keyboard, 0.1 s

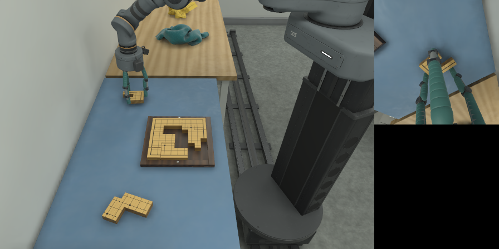R -215 669 928, -2 100 0, -99 -2 -16, 76. Base. Camera 694, 0 67 74, 100 -1 0

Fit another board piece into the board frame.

> d2 r9 s2 e1 x9
